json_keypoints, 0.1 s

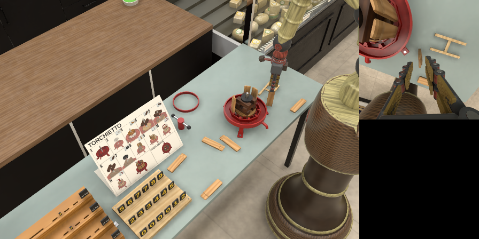R 408 -104 154, 0 -1 -100, 10 -100 1, 30. Base. Camera 249 1228 1415, 31 -57 -76, -91 -42 -5
{"arm": {"points": [408.3, -102.9, 274.0, 405.4, -78.8, 153.8, 410.3, -128.6, 154.2]}, "base": [0.0, 0.0, 0.000]}

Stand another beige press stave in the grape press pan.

{"arm": {"points": [408.0, -103.5, 269.2, 405.1, -79.3, 149.1, 410.0, -129.1, 149.3]}, "base": [0.0, -0.2, 0.000]}
